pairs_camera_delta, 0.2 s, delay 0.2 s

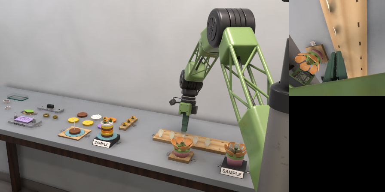R 181 167 1491, -12 99 11, 37 -6 93, 3. Base. Camera 695, 2 -95 -32

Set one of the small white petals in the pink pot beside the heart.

position x=-7 y=-25 z=-75 rotation rx=+3.9 ry=+0.4 rz=-0.7 grip=-3 | base forward=+0 left=+0 turn_left=+0.0
